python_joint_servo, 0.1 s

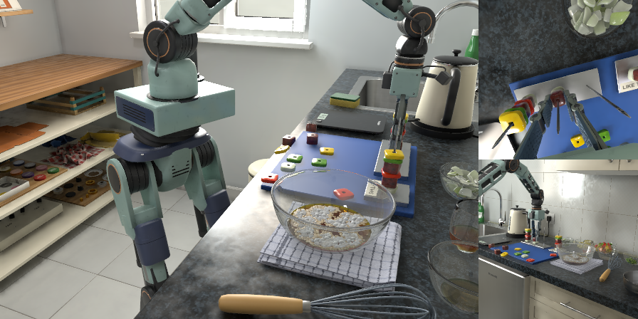R joints -18 47 22 79 -19 58 18, 530 308 67, 0 0 -100, 42 -91 0, 28. Torso joints 418. Base. Camera 966 -628 442, -67 62 -41, 68 73 0
arm.servo_j([-0.317, 0.816, 0.377, 1.380, -0.323, 1.007, 0.322])
arm.gripper.move(0.028)
torso.move(0.418)
base.move(0.000, 0.000, 0.000)

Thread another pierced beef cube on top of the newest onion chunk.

arm.servo_j([-0.317, 0.824, 0.374, 1.381, -0.325, 0.998, 0.322])
arm.gripper.move(0.049)
